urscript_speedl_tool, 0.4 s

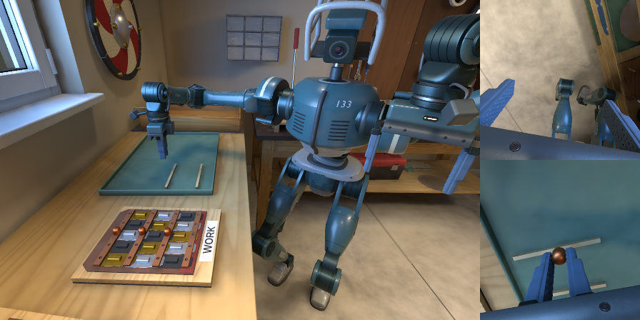R -256 362 736, 0 100 0, -3 0 100, 17. L 295 205 355, 0 100 0, -82 0 57, 110. Base. Camera 455, 1 46 89, 100 -2 0

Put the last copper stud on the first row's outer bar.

speedl(in_tool([-0.102, -0.218, 0.000, 0.00, 0.00, 0.00]), a=5) # right
rq_move(255) # right
speedl(in_tool([0.000, 0.000, 0.000, 0.00, 0.00, 0.00]), a=5) # left
rq_move(0) # left
set_base([0.000, 0.000, 0.000])
